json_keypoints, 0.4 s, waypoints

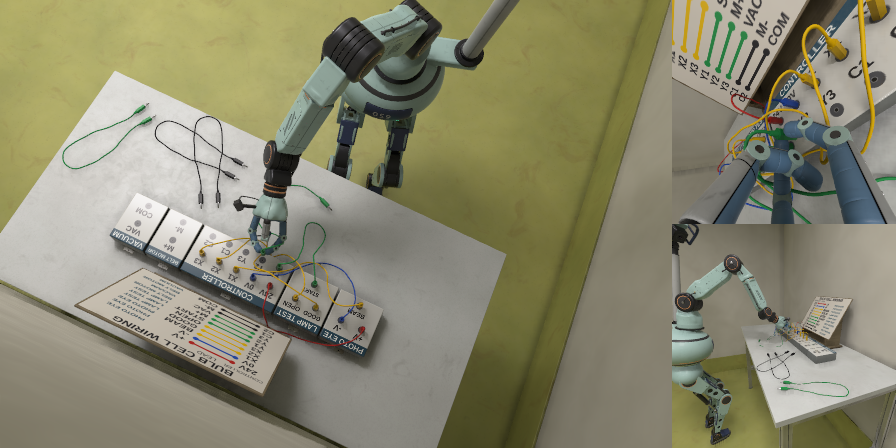R 565 -318 111, 85 -7 -52, -52 9 -85, 17, tips 0 28 100, 11 2 142, -11 3 142. Base. Camera 933 -253 1531, -31 8 -95, -9 99 11
{"arm": {"points": [463.3, -308.8, 173.3, 574.9, -319.4, 126.5, 555.6, -316.1, 94.8], "thumb": [0.0, 27.6, 100.1], "index": [10.9, 2.2, 142.2], "middle": [-10.9, 2.8, 142.3]}, "base": [0.0, 0.0, 0.000]}

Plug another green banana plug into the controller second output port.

{"arm": {"points": [473.6, -310.3, 160.3, 580.9, -320.9, 106.3, 569.2, -318.7, 87.3], "thumb": [0.0, 27.8, 100.6], "index": [-2.1, 1.3, 135.4], "middle": [2.0, 0.9, 135.5]}, "base": [-0.1, 0.0, 0.000]}
